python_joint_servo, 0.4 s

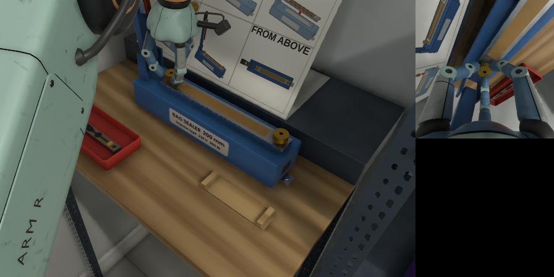R joints -6 41 58 3 69 -154, 623 85 102, 3 7 -100, -93 36 0, 22, tips 0 -19 146, 17 9 146, -16 10 146. Torso joints 239. Base. Camera 48 -141 517, 70 17 -70, 28 -96 4
arm.servo_j([-0.107, 0.722, 1.020, 0.056, 1.202, -2.687])
arm.gripper.move(0.022)
arm.move_thumb(0.000, -0.019, 0.146)
arm.move_index(0.017, 0.009, 0.146)
arm.move_middle(-0.016, 0.010, 0.146)
torso.move(0.239)
base.move(0.000, 0.000, 0.000)

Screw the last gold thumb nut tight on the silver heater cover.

arm.servo_j([-0.106, 0.719, 1.026, 0.059, 1.195, -1.959])
arm.gripper.move(0.007)
arm.move_thumb(0.000, -0.008, 0.141)
arm.move_index(0.003, 0.002, 0.139)
arm.move_middle(-0.003, 0.002, 0.139)
